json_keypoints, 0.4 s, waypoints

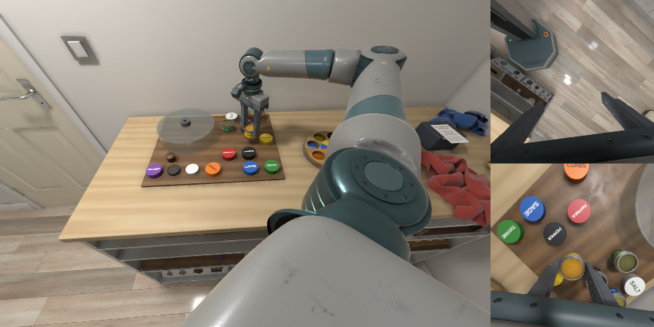R 481 -555 81, 0 0 -100, 99 -12 0, 54. L 378 422 273, 0 0 -100, 0 100 0, 128. Base. Head -51 49. Camera 103 -61 573, 42 -51 -75, -77 -64 0
{"right": {"points": [480.9, -555.0, 201.4, 444.2, -550.2, 81.3, 518.1, -559.1, 81.5]}, "left": {"points": [378.3, 422.6, 392.6, 378.1, 496.4, 272.5, 378.2, 348.4, 272.7]}, "base": [0.0, 0.0, 0.000], "head": [-0.881, 0.848]}

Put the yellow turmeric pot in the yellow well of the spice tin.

{"right": {"points": [354.1, -673.6, 204.9, 321.7, -670.0, 85.0, 385.9, -677.1, 84.8]}, "left": {"points": [378.6, 422.5, 392.5, 378.4, 496.4, 272.5, 378.6, 348.4, 272.6]}, "base": [0.1, 0.0, 0.000]}
